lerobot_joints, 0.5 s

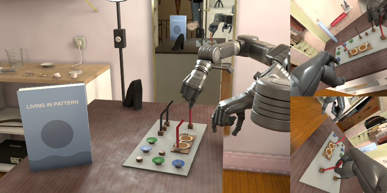R joints -22 93 36 131 94 -46 -24, 423 -276 109, 29 -5 -96, 48 87 10, 0, tips 15 38 125, 16 54 126, 7 44 74, -10 41 66, -21 39 60. L joints 109 14 -92 136 52 -102 109, 374 -23 114, 17 -3 -98, -97 17 -17, 30, tips 15 -16 125, 15 -78 126, 7 -44 74, -9 -40 66, -21 -39 59. Torso joints 172. Camera 701 842 541, -8 -94 -32, -99 10 -3
{"right_j1.pos": -22.4, "right_j2.pos": 92.5, "right_j3.pos": 36.1, "right_j4.pos": 130.6, "right_j5.pos": 94.4, "right_j6.pos": -45.9, "right_j7.pos": -24.0, "right_grip.pos": 0, "right_thumb_x.pos": 15.2, "right_thumb_y.pos": 37.9, "right_thumb_z.pos": 124.8, "right_index_x.pos": 16.4, "right_index_y.pos": 54.2, "right_index_z.pos": 126.4, "right_middle_x.pos": 6.6, "right_middle_y.pos": 43.6, "right_middle_z.pos": 74.3, "right_ring_x.pos": -10.1, "right_ring_y.pos": 40.5, "right_ring_z.pos": 66.3, "right_little_x.pos": -21.3, "right_little_y.pos": 38.7, "right_little_z.pos": 59.9, "left_j1.pos": 108.6, "left_j2.pos": 14.4, "left_j3.pos": -91.6, "left_j4.pos": 135.9, "left_j5.pos": 51.8, "left_j6.pos": -101.5, "left_j7.pos": 108.8, "left_grip.pos": 32, "left_thumb_x.pos": 15.0, "left_thumb_y.pos": -15.6, "left_thumb_z.pos": 124.8, "left_index_x.pos": 14.8, "left_index_y.pos": -78.3, "left_index_z.pos": 125.6, "left_middle_x.pos": 6.6, "left_middle_y.pos": -43.6, "left_middle_z.pos": 73.9, "left_ring_x.pos": -9.5, "left_ring_y.pos": -40.0, "left_ring_z.pos": 66.0, "left_little_x.pos": -21.4, "left_little_y.pos": -39.5, "left_little_z.pos": 59.2, "t1.pos": 171.5}

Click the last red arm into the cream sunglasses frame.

{"right_j1.pos": -31.4, "right_j2.pos": 112.7, "right_j3.pos": 40.4, "right_j4.pos": 128.1, "right_j5.pos": 89.7, "right_j6.pos": -32.9, "right_j7.pos": -6.5, "right_grip.pos": 0, "right_thumb_x.pos": 16.9, "right_thumb_y.pos": 52.7, "right_thumb_z.pos": 119.9, "right_index_x.pos": 18.9, "right_index_y.pos": 41.0, "right_index_z.pos": 121.5, "right_middle_x.pos": 6.6, "right_middle_y.pos": 43.7, "right_middle_z.pos": 69.0, "right_ring_x.pos": -10.0, "right_ring_y.pos": 40.5, "right_ring_z.pos": 61.2, "right_little_x.pos": -20.3, "right_little_y.pos": 39.1, "right_little_z.pos": 55.7, "left_j1.pos": 108.5, "left_j2.pos": 14.2, "left_j3.pos": -91.7, "left_j4.pos": 135.9, "left_j5.pos": 51.8, "left_j6.pos": -101.6, "left_j7.pos": 108.9, "left_grip.pos": 32, "left_thumb_x.pos": 14.8, "left_thumb_y.pos": -15.6, "left_thumb_z.pos": 124.8, "left_index_x.pos": 14.8, "left_index_y.pos": -78.5, "left_index_z.pos": 125.7, "left_middle_x.pos": 6.6, "left_middle_y.pos": -43.6, "left_middle_z.pos": 73.6, "left_ring_x.pos": -9.5, "left_ring_y.pos": -40.1, "left_ring_z.pos": 65.7, "left_little_x.pos": -20.9, "left_little_y.pos": -39.5, "left_little_z.pos": 58.7, "t1.pos": 172.0}
